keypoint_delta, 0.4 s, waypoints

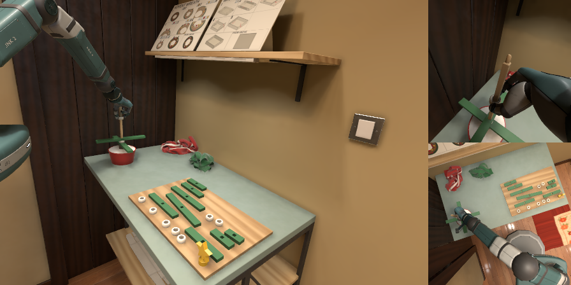R -455 273 1174, -34 88 33, 69 0 72, 11, tips 15 28 124, 15 64 125, 6 45 63. Base. Camera 520, 2 30 95, 100 -8 0

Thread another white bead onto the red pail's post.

R501587500508499508492499492t500511497i502489497m500500501 B500500500
